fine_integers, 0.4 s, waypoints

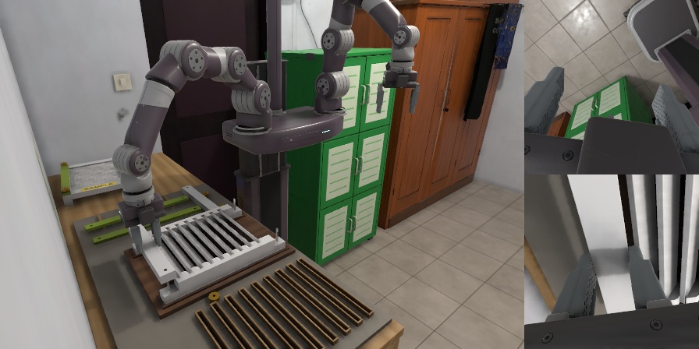R 224 -625 118, 0 0 -100, 0 100 0, 35. L 327 209 354, 0 0 -100, -71 -70 0, 94. Base. Camera 948 -782 592, -75 53 -39, 58 81 -2
22393,-62471,11821,-12,31390,-3,3518,32683,20898,35401,28976,-12085,-2,9400,0,0,0

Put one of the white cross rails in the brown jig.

22382,-62390,11236,-13,31392,-1,0,32685,20891,35401,28979,-12086,14,9400,-2,1,-1
